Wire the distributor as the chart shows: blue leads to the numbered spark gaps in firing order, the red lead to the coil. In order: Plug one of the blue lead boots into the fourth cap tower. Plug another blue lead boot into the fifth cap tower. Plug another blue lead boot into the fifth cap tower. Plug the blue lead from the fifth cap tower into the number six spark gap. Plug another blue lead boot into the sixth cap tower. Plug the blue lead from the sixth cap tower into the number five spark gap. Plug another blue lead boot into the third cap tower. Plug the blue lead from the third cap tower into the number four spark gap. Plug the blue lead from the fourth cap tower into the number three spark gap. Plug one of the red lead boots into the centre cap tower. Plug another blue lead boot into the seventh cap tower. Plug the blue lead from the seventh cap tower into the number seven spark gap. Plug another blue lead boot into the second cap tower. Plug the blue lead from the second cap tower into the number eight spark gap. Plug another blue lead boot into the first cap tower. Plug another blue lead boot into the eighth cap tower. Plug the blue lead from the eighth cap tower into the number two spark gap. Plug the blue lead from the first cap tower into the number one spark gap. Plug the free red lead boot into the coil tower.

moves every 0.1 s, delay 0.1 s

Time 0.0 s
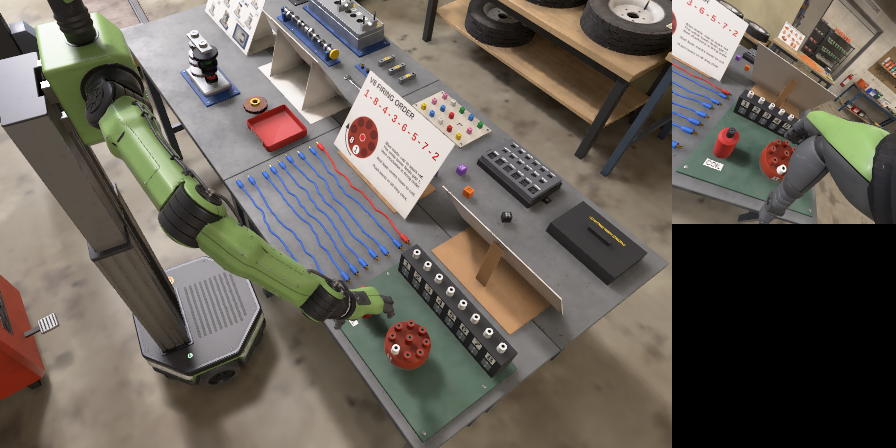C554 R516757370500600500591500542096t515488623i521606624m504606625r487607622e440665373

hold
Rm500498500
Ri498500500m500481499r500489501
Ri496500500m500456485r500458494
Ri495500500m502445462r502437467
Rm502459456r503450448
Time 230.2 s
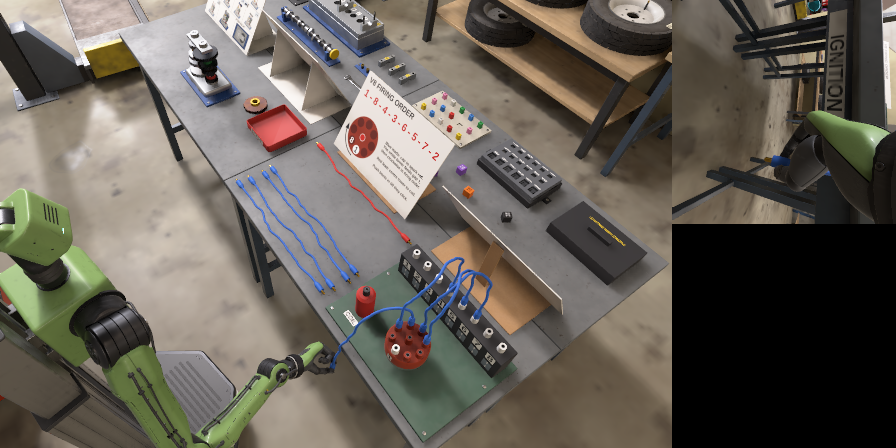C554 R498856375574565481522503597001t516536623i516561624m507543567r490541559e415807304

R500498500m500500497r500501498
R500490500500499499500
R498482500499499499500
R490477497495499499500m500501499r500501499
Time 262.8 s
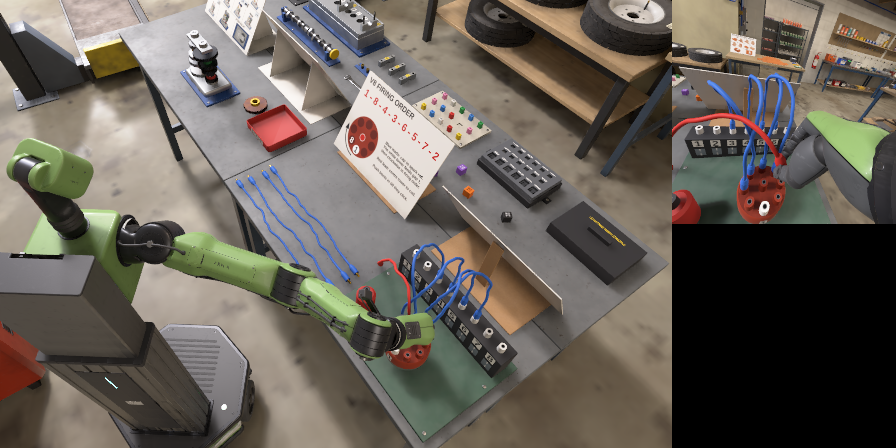C554 R543759363500591541599495509002t516535624i516560625m507545563r490543555e477751385

R511534510525511503500
R508531506516507502500
R504528502506502501500
R501518500501499500500
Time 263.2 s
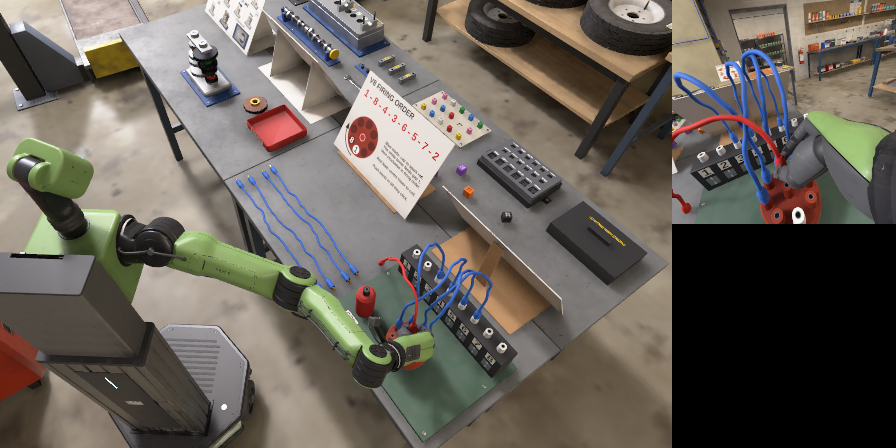C554 R548773368504572569600500494002t516535624i516560625m507545563r490543555e476758388

hold
hold
hold
hold
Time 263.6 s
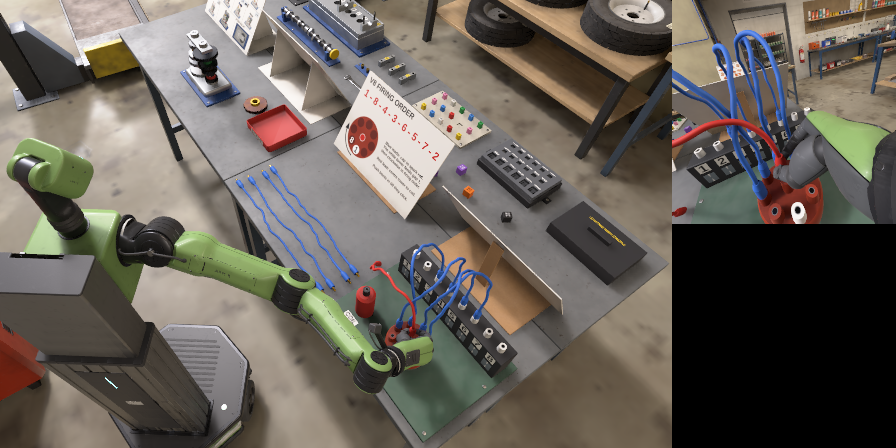C554 R548778369504572570600500495002t516535624i516560625m507545563r490543555e476760387

hold
hold
hold
hold
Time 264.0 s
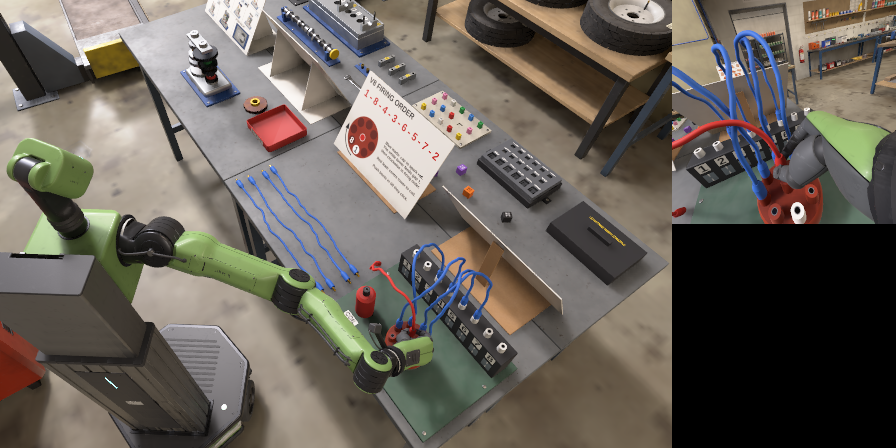C554 R548778368504572570600500495002t516535624i516560625m507545563r490543555e476760387

hold
hold
hold
hold
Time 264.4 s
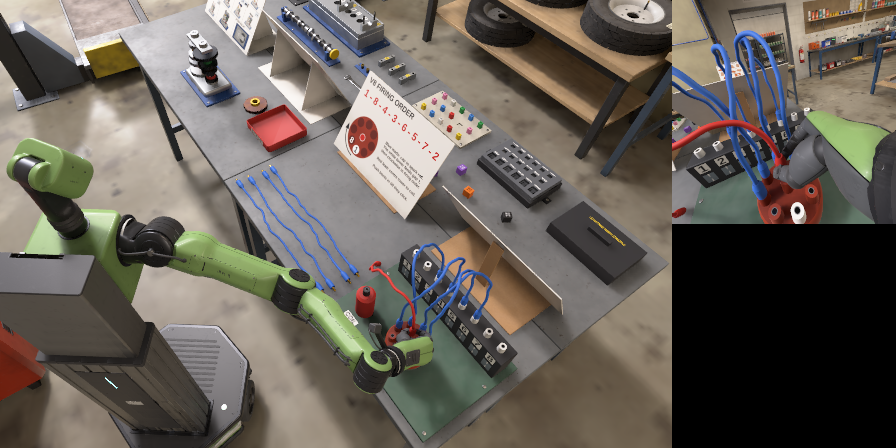C554 R548778368504572570600500495002t516535624i516560625m507545563r490543555e476760387

hold
hold
hold
hold
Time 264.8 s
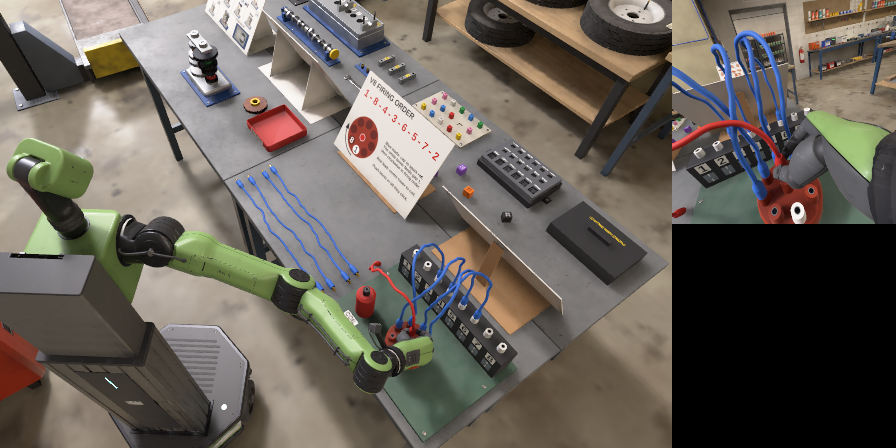C554 R548778368504572570600500495002t516535624i516560625m507545563r490543555e476760387

hold
hold
hold
hold
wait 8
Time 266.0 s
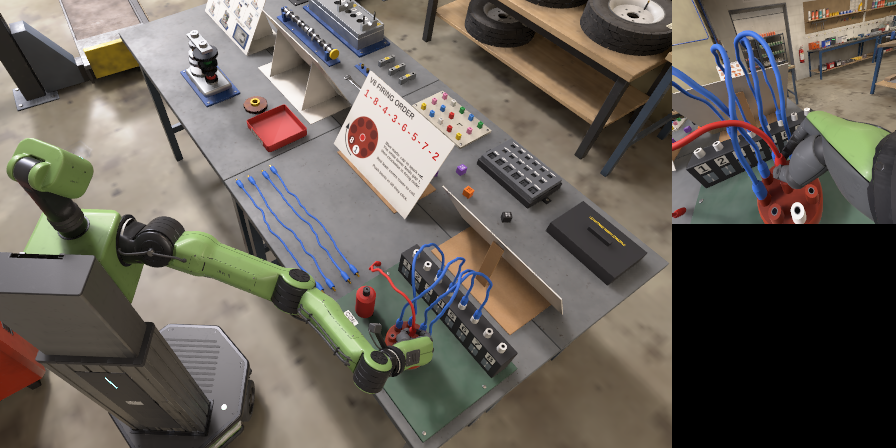C554 R548778368504572570600500495002t516535624i516560625m507545563r490543555e476760387

hold
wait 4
Rt505539478
hold
hold
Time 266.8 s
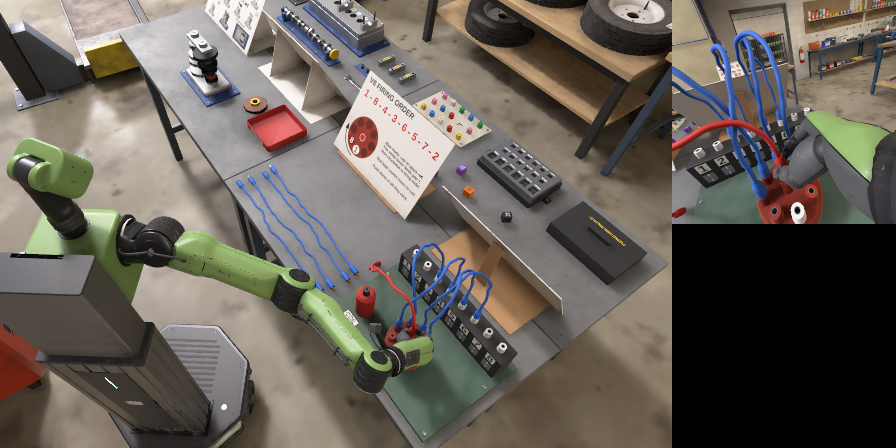C554 R548778368504572570600500495002t516535624i516560625m507545563r490543555e476760387

hold
hold
hold
hold
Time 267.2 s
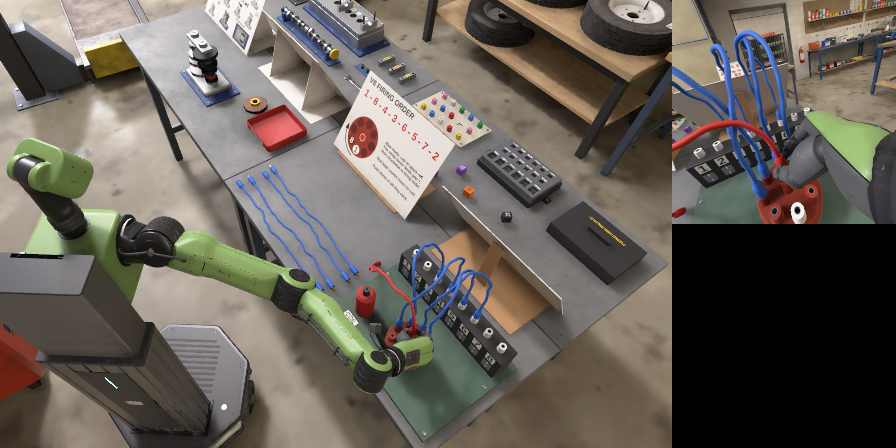C554 R548778368504572570600500495002t516535624i516560625m507545563r490543555e476760387

hold
hold
hold
hold
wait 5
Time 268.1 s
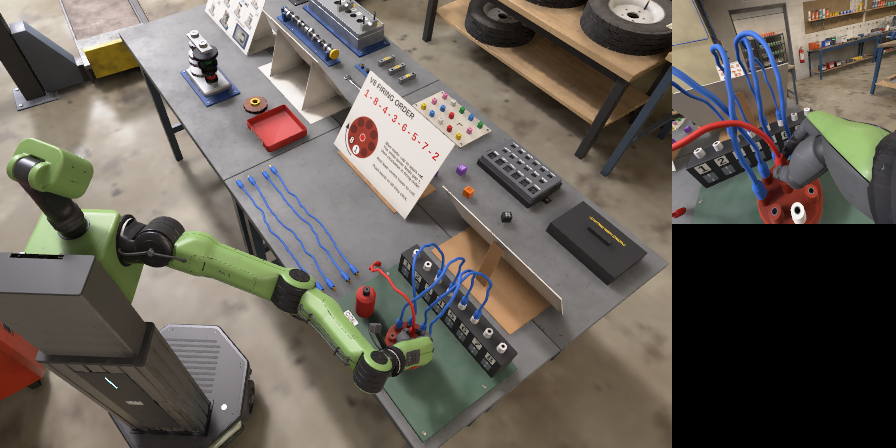C554 R548778368504572570600500495002t516535624i516560625m507545563r490543555e476760387

hold
hold
hold
hold
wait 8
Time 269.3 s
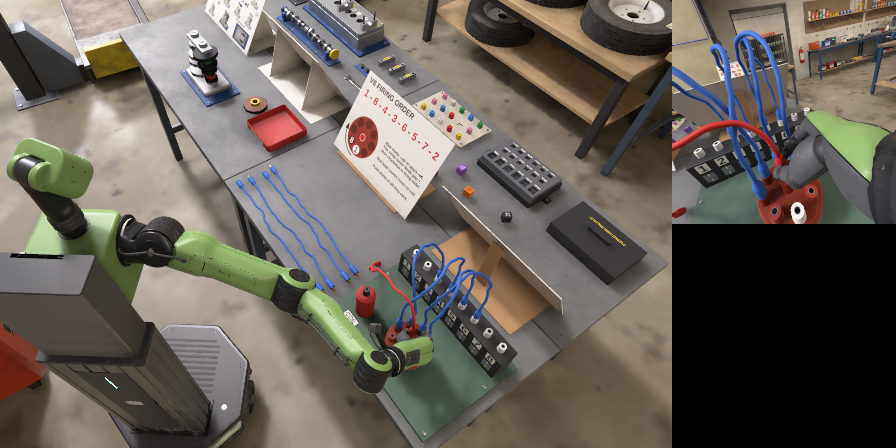C554 R548778368504572570600500495002t515535624i516560625m507545563r490543555e476760387

hold
hold
hold
hold
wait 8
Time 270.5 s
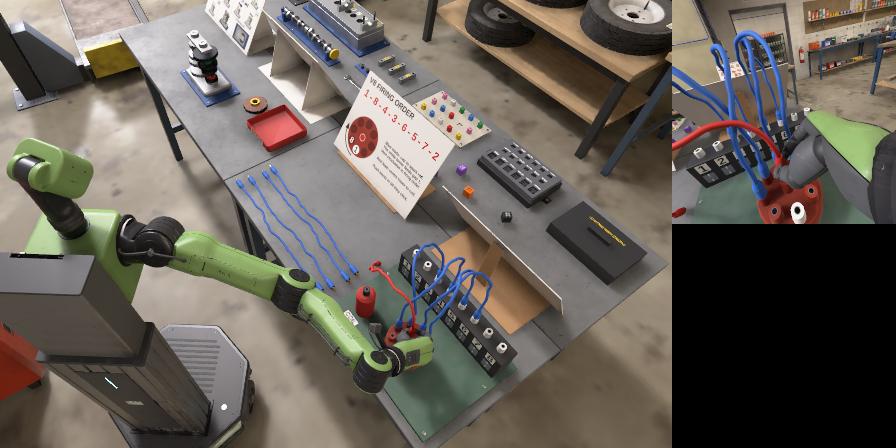C554 R548778368504572570600500495002t515535624i516560625m507545563r490543555e476760387

hold
R499501500
R498502500
R498503500500499500500
R499504500t505538479i508460476
R499504500
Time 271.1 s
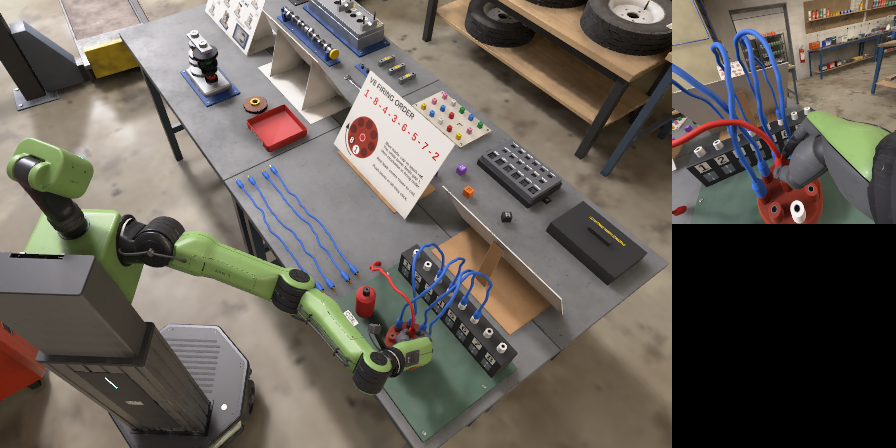C554 R548779368503572570600500495002t515535624i516560625m507545563r490543555e476760387

R499504500
R500504500
R500504500
R499503501500499500500
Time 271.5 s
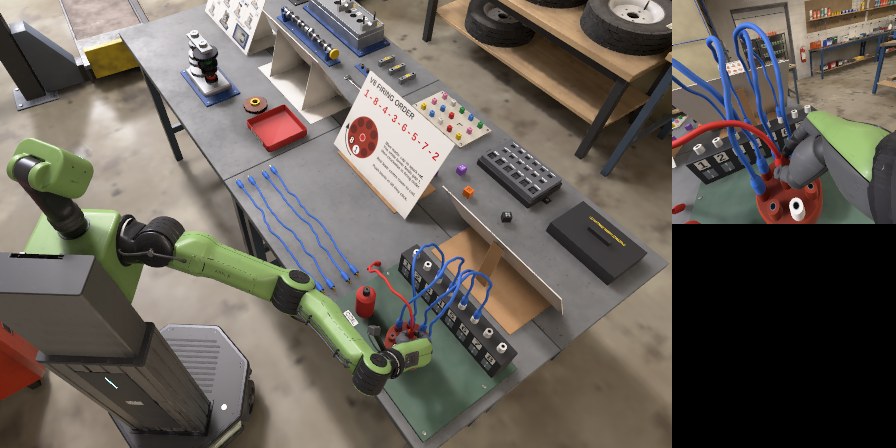C554 R547781368503572570600500496002t515535624i516560625m507545563r490543555e475761387

R498502501
R499502500
R499502500
R499502500
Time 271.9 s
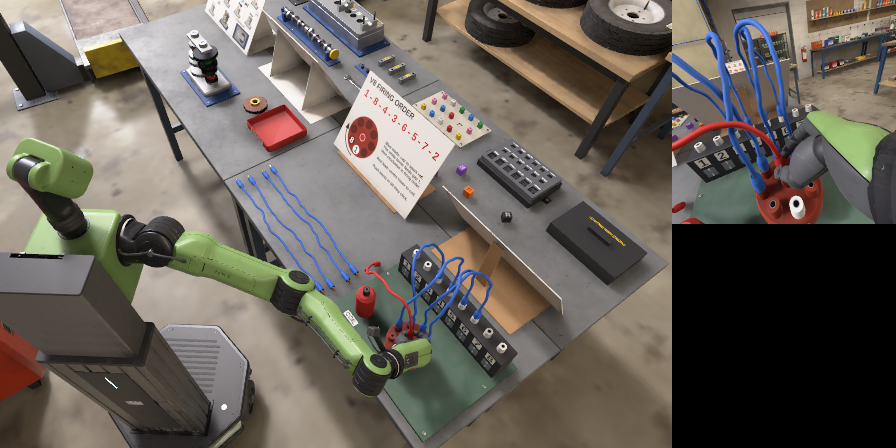C554 R547781369502572570600500497002t514535624i516560625m507545563r490543555e475761387

hold
hold
Rt507538480i508460476
hold
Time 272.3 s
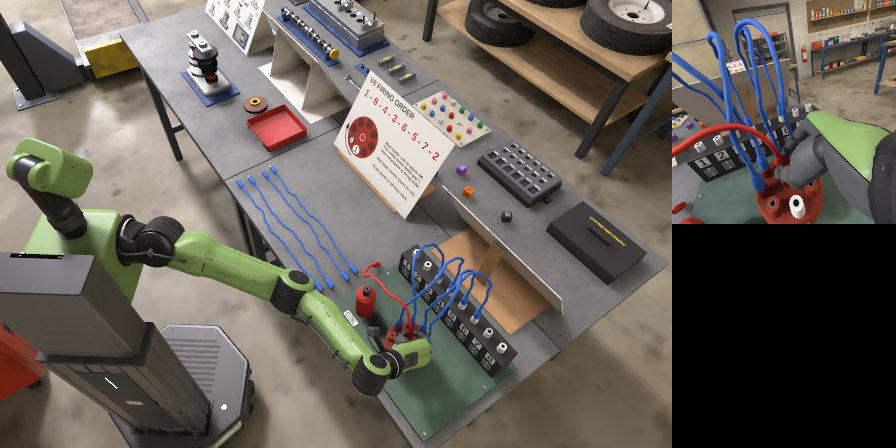C554 R547782369502572570600500497002t514536624i516560625m507545563r490543555e475762387

hold
R499502500
R499503500500499500500
R499504500
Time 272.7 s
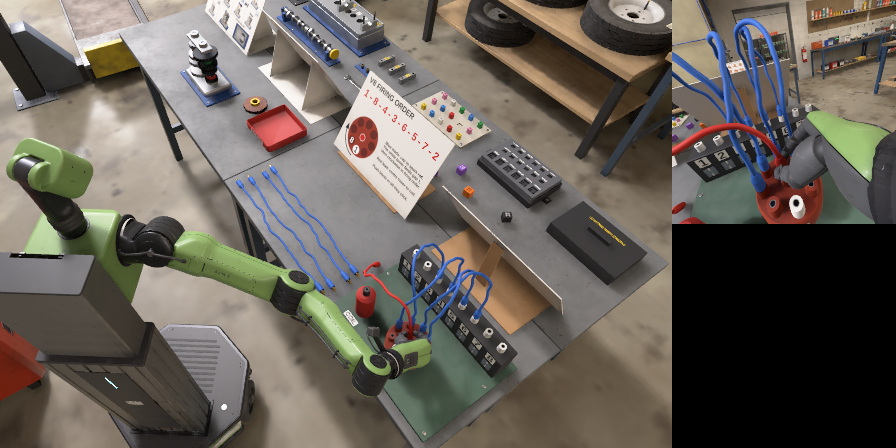C554 R547782369502572570600500497002t514536624i516560625m507545563r490543555e475762387

R500505500
R500506500t508538479i508461476
R500507500
hold
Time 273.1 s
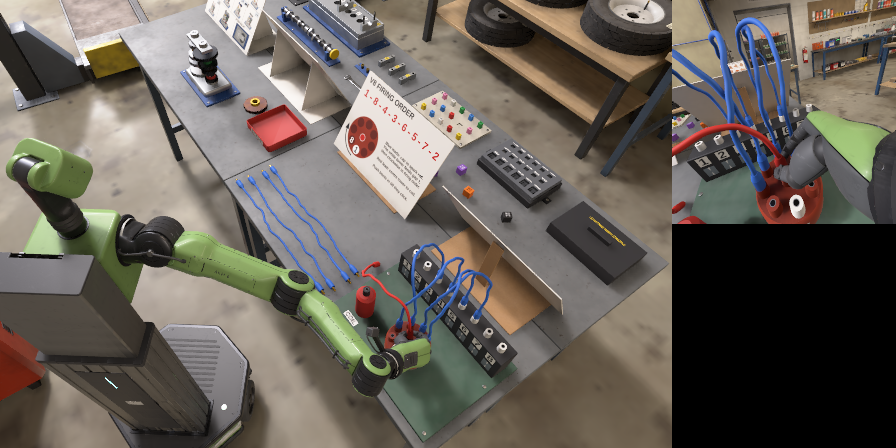C554 R547782369502572570600499498002t515536624i516560625m507545563r490543555e475762387

hold
hold
hold
hold
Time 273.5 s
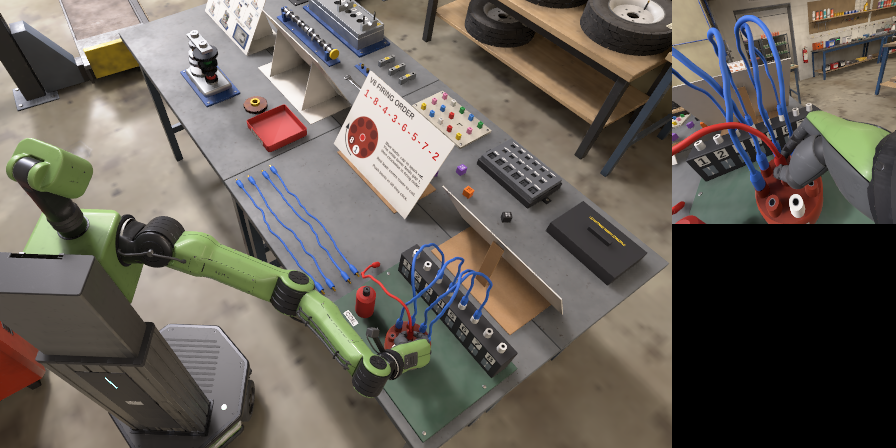C554 R547783369502572570600499498002t515536624i516560625m507545563r490543555e475762387

hold
hold
hold
R499505500
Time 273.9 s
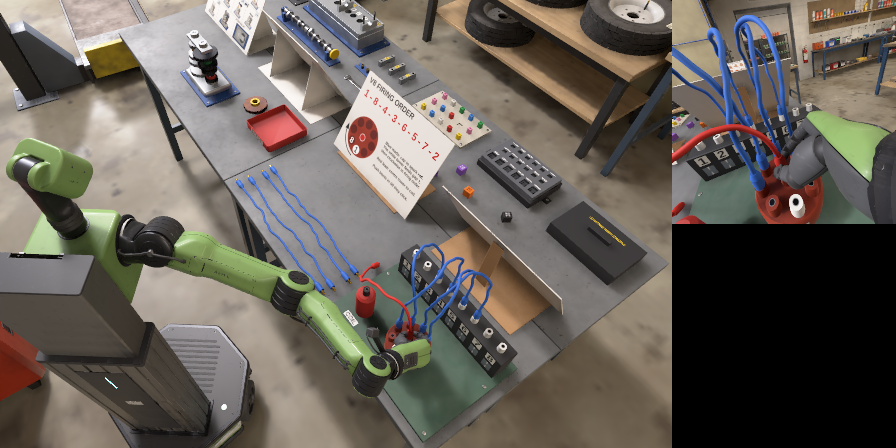C554 R547783369502572570600499498002t515536624i516560625m507545563r490543555e475762387

R499507499
R499509499
R499511500500499501500
R498513500t507536480
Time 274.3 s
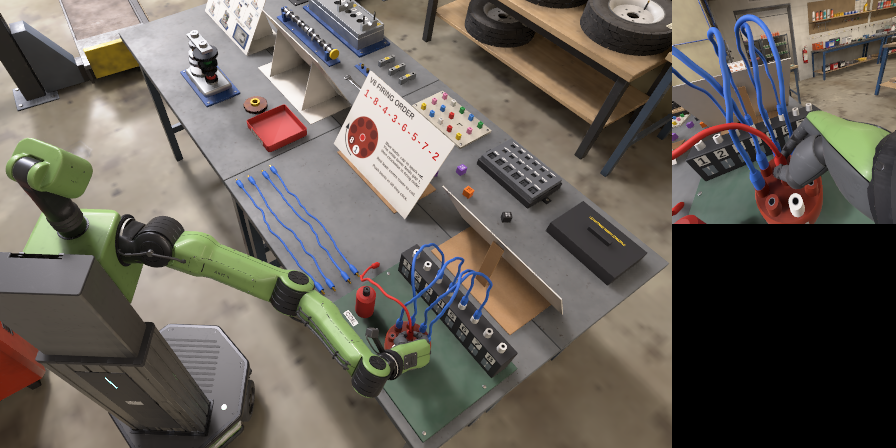C554 R547783369503572569600499498002t516536624i516561625m507545563r490543555e475762387

R498514499t505538479i508460477
R498515499500499502500
R498515500
R497512500500499502500
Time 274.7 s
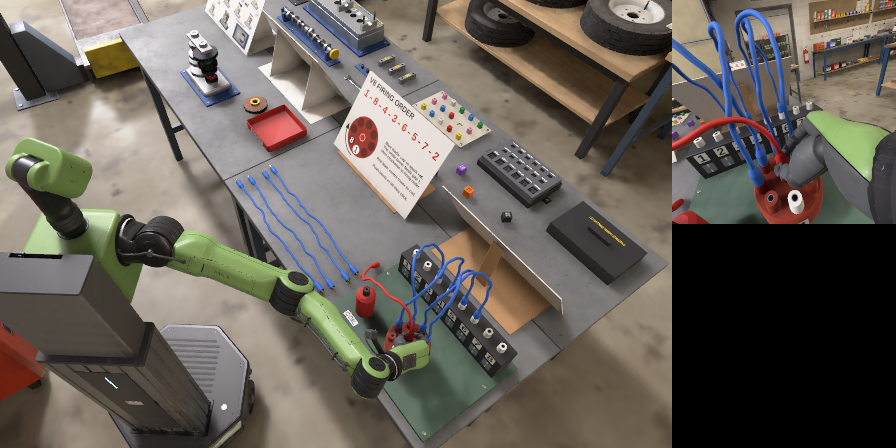C554 R546785369502572569600498499000t517539623i516564625m507545563r490543555e475763387

R498512500501499502500
hold
hold
hold
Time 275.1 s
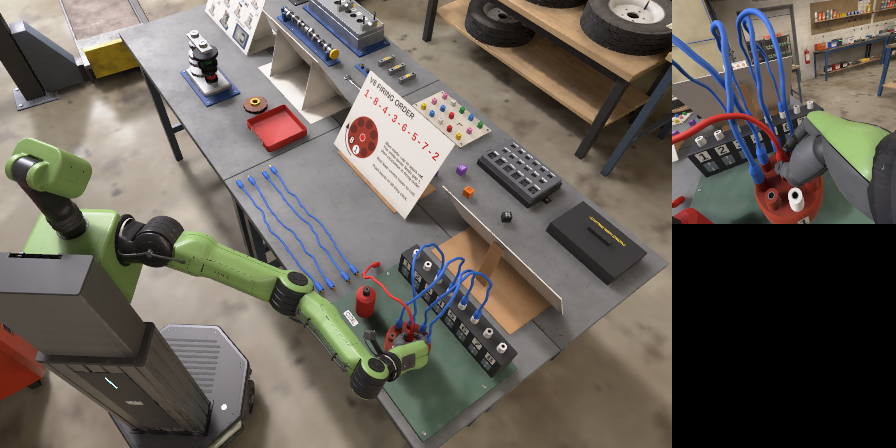C554 R546785369502572570600498499000t517542622i516567625m506545563r490543555e475763387

R502507499500500501500t502524488i505466486
R505503499500501501500t500507497i501489498
R505502499500501501500t500499500i500501500
R504503500500501501500t500500499i499504500
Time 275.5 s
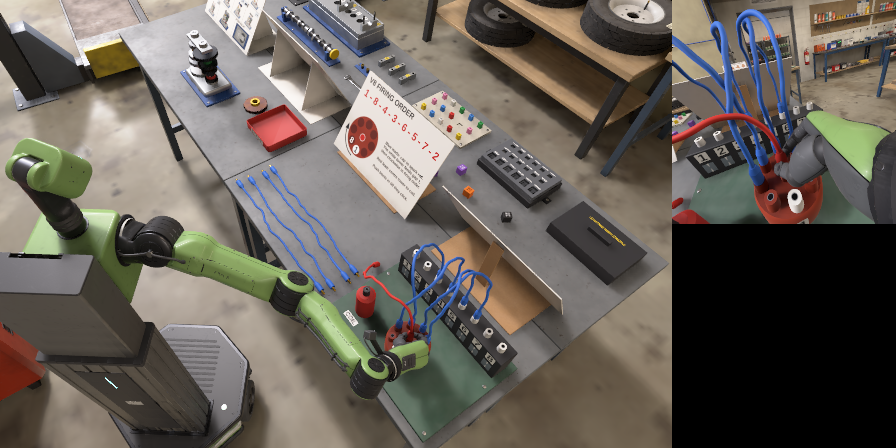C554 R546785369503572569600497498001t517539623i516565625m506545563r490543555e475763387

R504503500t500500499i499506500
R504499499500502500500t499500499i500505500
R502487490500506500500t499502499i500501500
R500471482499511500500i500499500
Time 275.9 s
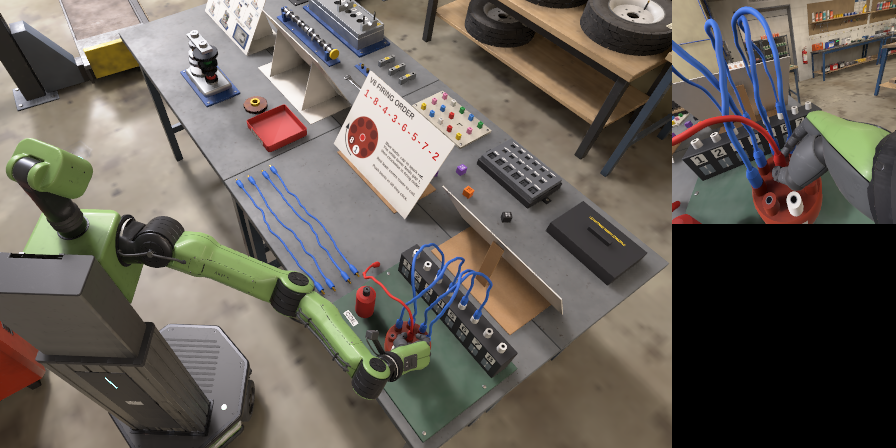C554 R547785368504572570600498497008t518534623i516569625m506545563r490543555e475763387

R497451479495511501500t500505498i500497500
R494439485490508503500t500496500m500499503r500499503
R494432502482500506500t499492501m500499506r500497506
R494432518475494509500t499490502i500501500r500498507
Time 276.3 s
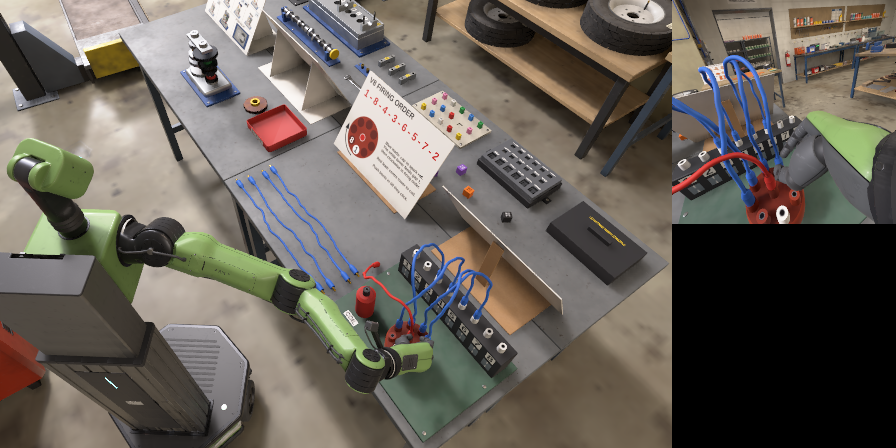C554 R547768361511577563599499483004t517537622i516567625m506545563r490543556e476757386

R493442519472495510500t499493502i499501500m500500506r500498506
R492453510471499509500t499495501i499502500m500501504r500500505
R493468495476503506500m500501503r500500503
R495479487482505504500m500500502
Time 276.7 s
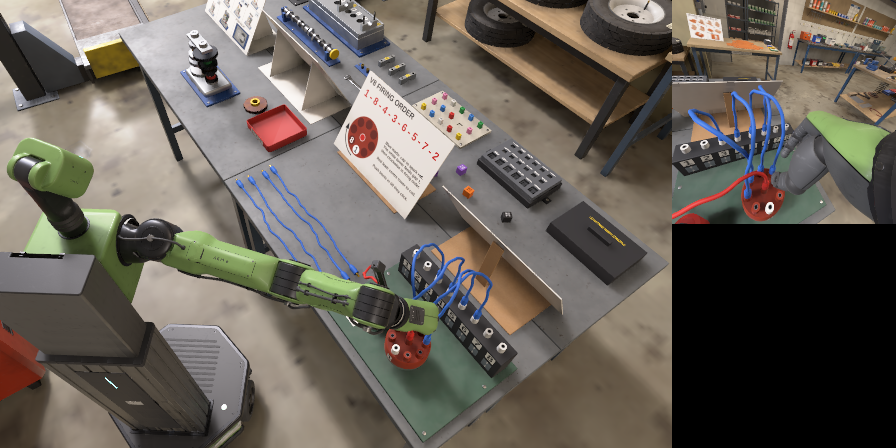C554 R544744365498595530599507487015t515526624i515568625m507544571r490540564e477743384

R497490488490504502500
Rm500500502
Rm500500502
hold
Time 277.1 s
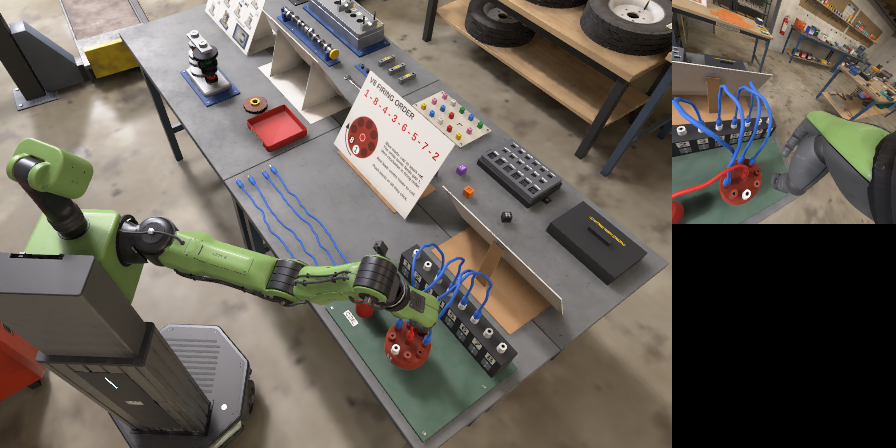C554 R542738361495599513598508481016t515525624i515570625m507544573r490541566e476739382

hold
hold
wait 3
B497500500
B487500502
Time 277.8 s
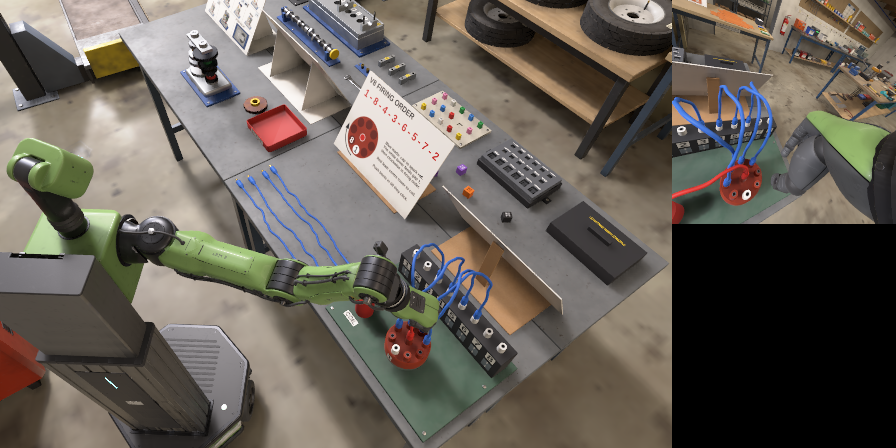C554 R542738361495599513598508481017t515525624i515570625m507544574r490541566e476739382

B473500504
B459500506
B448500507
B440500509
